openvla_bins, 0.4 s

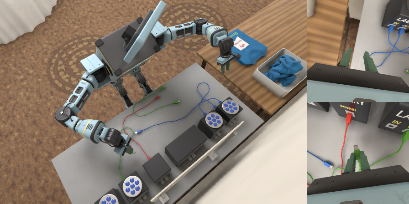R -141 299 1143, 36 56 75, -39 82 -42, 15. L 505 -223 1310, 25 68 69, -79 55 -26, 36. Base. Camera 1233, -4 -47 -88

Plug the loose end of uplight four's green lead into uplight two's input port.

77 174 112 129 146 164 0 128 128 128 128 128 128 83 128 128 128
